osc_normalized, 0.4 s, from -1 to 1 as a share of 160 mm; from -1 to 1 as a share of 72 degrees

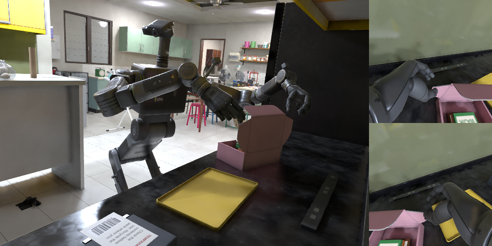R 653 -70 213, 23 67 -70, 95 -32 0, 30, tips 15 24 124, 24 69 125, 7 69 125, -10 41 66, -22 39 59. L 657 282 221, 17 -68 -72, -98 -22 -2, 30, tips 15 -24 124, 23 -69 126, 7 -69 125, -10 -40 66, -21 -39 60. Base. Camera 1206 -714 371, -77 59 -23, 59 80 8

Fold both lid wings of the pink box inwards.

[0.000, 0.004, 0.001, 0.000, 0.000, 0.000, 0.38, 0.000, 0.000, 0.000, 0.000, 0.000, 0.000, 0.000, 0.000, 0.000, 0.000, 0.000, 0.000, 0.000, 0.000, 0.000, 0.026, 0.030, -0.028, -0.014, 0.007, 0.017, 0.38, 0.000, 0.000, 0.000, 0.000, 0.000, 0.000, 0.000, 0.000, 0.000, 0.000, 0.000, 0.000, 0.000, 0.000, 0.000, 0.000, 0.000, 0.000]
